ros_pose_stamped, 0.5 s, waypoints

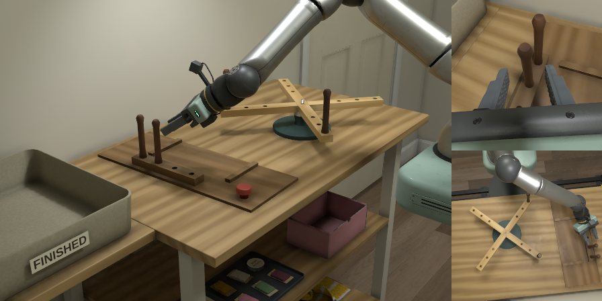R 613 445 130, 74 37 -56, 45 -89 0, 45. Base. Camera -408 1398 687, 60 -68 -41, -75 -66 -2
pose: {position: {x: 0.6133, y: 0.4450, z: 0.1303}, orientation: {x: -0.860, y: -0.208, z: -0.454, w: 0.107}}
gripper: {position: 0.0448}
base: {forward: 0.0000, left: 0.0000, turn_left: 0.000}

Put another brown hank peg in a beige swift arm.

pose: {position: {x: 0.6342, y: 0.4554, z: 0.1046}, orientation: {x: -0.859, y: -0.208, z: -0.454, w: 0.110}}
base: {forward: 0.0000, left: -0.0001, turn_left: 0.000}
